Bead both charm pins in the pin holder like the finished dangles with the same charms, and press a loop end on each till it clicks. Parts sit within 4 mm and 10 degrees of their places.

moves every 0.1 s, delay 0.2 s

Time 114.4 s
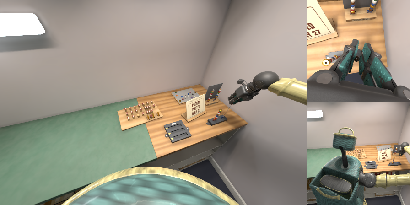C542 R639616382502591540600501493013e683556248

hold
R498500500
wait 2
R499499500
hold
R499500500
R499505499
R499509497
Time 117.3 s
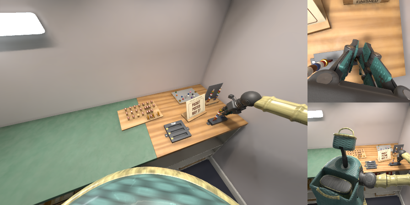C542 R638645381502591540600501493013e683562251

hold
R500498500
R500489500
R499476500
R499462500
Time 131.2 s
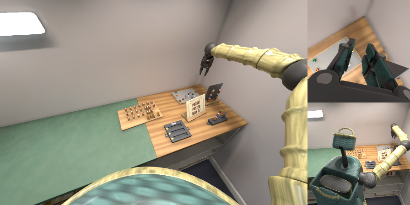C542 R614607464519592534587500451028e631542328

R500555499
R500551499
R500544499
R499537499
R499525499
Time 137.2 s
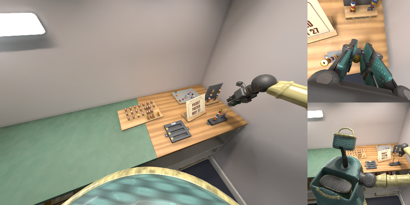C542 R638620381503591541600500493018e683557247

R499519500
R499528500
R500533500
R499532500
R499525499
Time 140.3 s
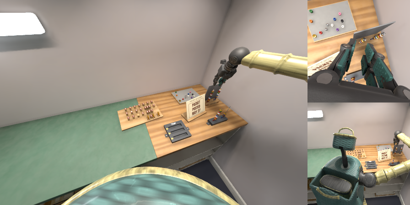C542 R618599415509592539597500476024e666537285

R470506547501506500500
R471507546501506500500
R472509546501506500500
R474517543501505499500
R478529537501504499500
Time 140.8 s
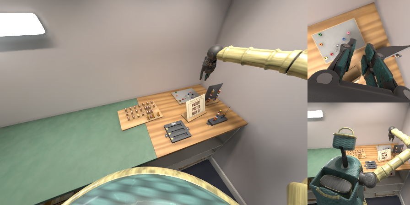C542 R602602441514592537594500465024e646535311

R485540525501503500500
R493550514
R498555506
R500556501
R501551499
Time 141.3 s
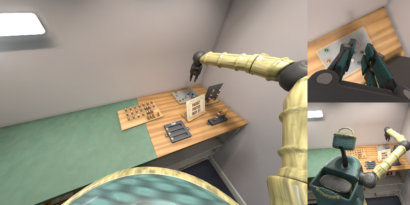C542 R592619457516592536591500459024e630544328

R501542498
R500532498
R500522499
R499513500e501511501
Re501506500
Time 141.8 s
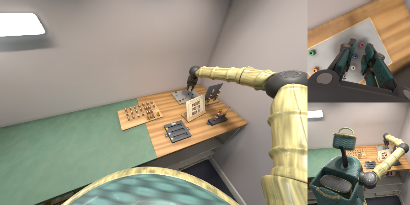C542 R592644458516592537591500459024e629555332

hold
hold
hold
R500510499
R500519499
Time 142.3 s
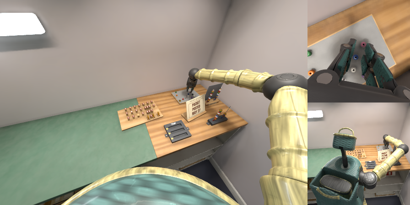C542 R592647458516591537591500459024e629557332

R500520499
R500513500
R499506500
hold
hold
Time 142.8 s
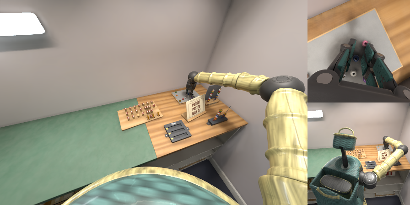C542 R592655458516592537591500459024e629560333

hold
hold
R500499499500500500489
hold
hold
hold
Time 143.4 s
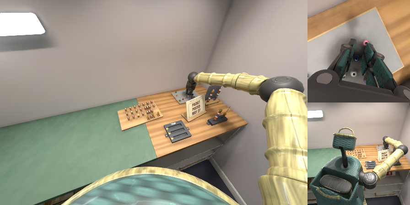C542 R592655458516591537591500459017e629561333

R500498500
R499489500500500500497
R499477500
R500462500
R500451500
R499445500
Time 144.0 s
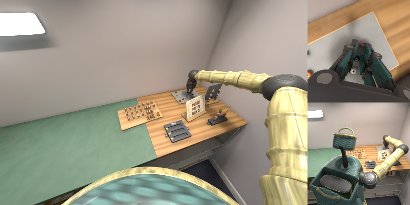C542 R592650457516591537591500459015e629558332

R499444500
R500444500
R501445499
R504448493
R509452485
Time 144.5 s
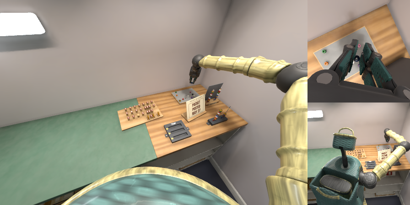C542 R592619458516591537591501459015e631544329

R516462474500497500500e525484474
R522474464500495500500e535490466
R527487458500494500500e540495461
R529495455499494500500
R529499453499494500500
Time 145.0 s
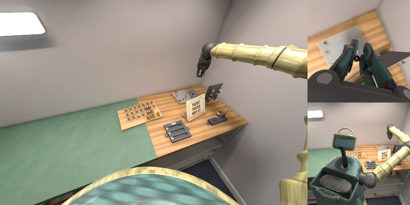C542 R600599445515591538593501464015e640534317

R529500452499494500500
R529499452499494500500
R529499453499494500500
R528500454499494500500
R528501454500494500500
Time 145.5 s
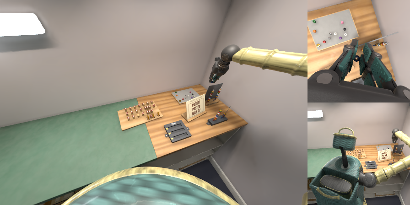C542 R616597419510591540597500474015e661535292

R528507454499494500500
R527514455499494500500e525524452
R525524459499494500500e522529456
R521531465499495500500
R517531472499496500500
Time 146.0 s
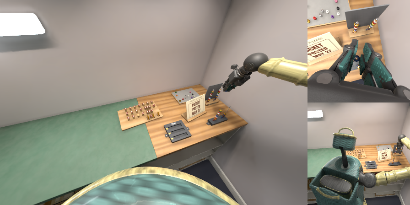C542 R631601395506591541599500485015e677544265

R512526478499496500500
R508519484500497500500
R505513490500498500500
R502506495
hold
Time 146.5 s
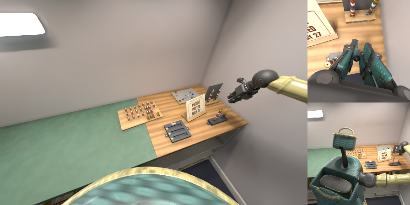C542 R638615382503591541600500492015e683555249

R499499500
hold
R499500500
R499505498
R498510496
R498510497
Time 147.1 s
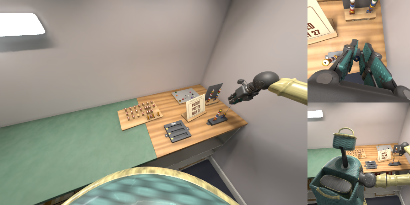C542 R639616382503591541600500493015e683556247

R499508498
R500508499
R500510499
R499517500
R499525500
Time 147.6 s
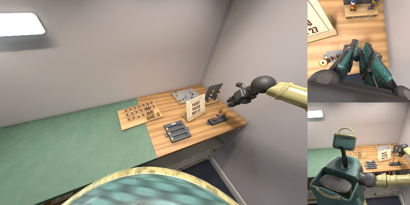C542 R639621380503591541600500493015e684558247

R499529500
R499529500
R499524499
R499516500
R499508500
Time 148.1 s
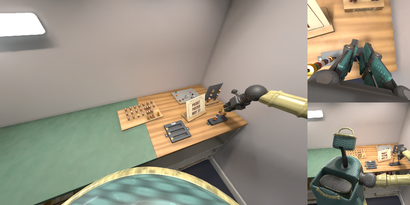C542 R638636380503591541600500493015e684560249

hold
hold
hold
R500499499500500500509
hold
hold
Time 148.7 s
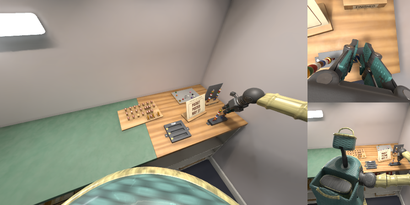C542 R638639380503591541600500493015e684560249

hold
R499493501
R499483500
R499469500e501498494
R499457500
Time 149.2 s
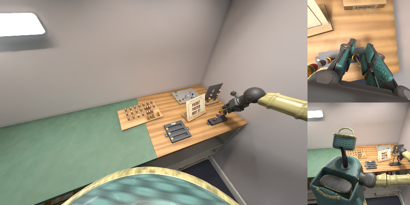C542 R638637380503591541600500493025e684560249

R498451503500502500500
R495454509500505500500
R491461516500510500500
R488467523499515500500
R486470528499518500500
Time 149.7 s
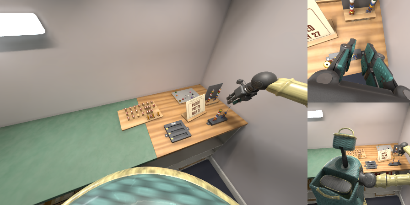C542 R637615383505591541599500488025e683556249

R485473529500519499500
R484477530500519499500
R484482531500519500500e479479542
R483489533500519500500e477483543
R482496534501519499500
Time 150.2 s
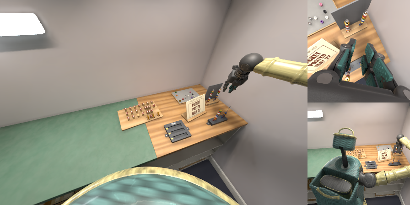C542 R630600398518592536590500455025e675541268

R480501535501519499500
R479503536500519500500
R479504536500519500500
R480505536501518499500
R480504536501518499500
